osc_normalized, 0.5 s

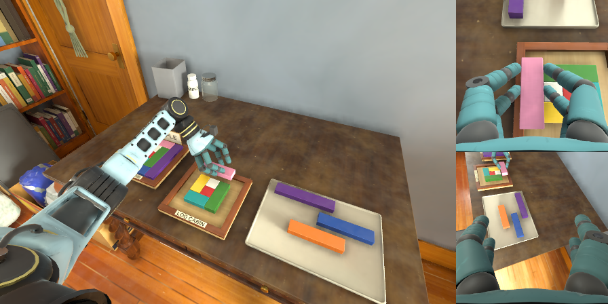R 535 -284 344, 32 73 -60, 94 -30 14, 112, tips 19 -66 131, 19 66 131, -19 66 131, -19 -66 131. L 558 272 76, 1 -68 -73, -100 -1 0, 28, tips 19 22 131, 19 -22 131, -19 -23 132, -19 24 132. Base. Camera 129 36 582, 66 32 -67, 44 -90 0

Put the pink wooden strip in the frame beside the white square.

[0.000, 0.000, 0.000, 0.000, 0.000, 0.000, -1.00, 0.000, 0.000, 0.000, 0.000, 0.000, 0.000, 0.000, 0.000, 0.000, 0.000, 0.000, 0.000, 0.002, -0.003, -0.069, 0.000, 0.000, 0.000, 0.49, 0.000, 0.000, 0.000, 0.000, 0.000, 0.000, 0.000, 0.000, 0.000, 0.000, -0.010, -0.007, 0.000, 0.000, 0.000]
